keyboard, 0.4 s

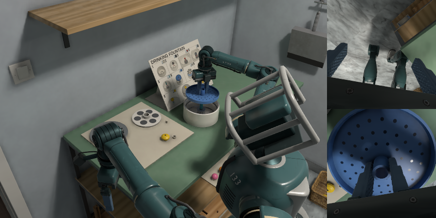R 197 798 1273, -1 100 0, 96 1 29, 26. L -144 696 562, 0 100 0, 15 0 99, 110. Base. Camera 964, 0 58 81, 100 0 0

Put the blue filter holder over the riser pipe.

R> f9 s1 x10
